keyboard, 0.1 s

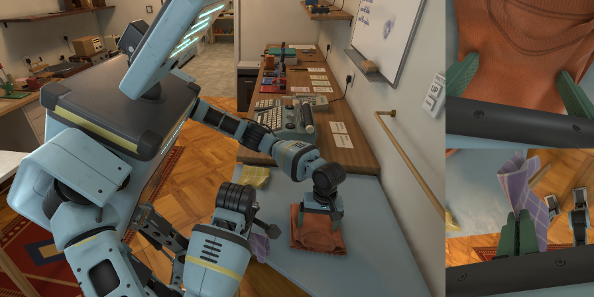R 43 577 461, 14 93 35, -34 37 -86, 3. L 291 692 580, 1 100 0, -98 0 19, 100. Base. Camera 1459, -2 55 84, 100 4 0

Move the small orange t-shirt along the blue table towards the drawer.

R> x3 L> f2
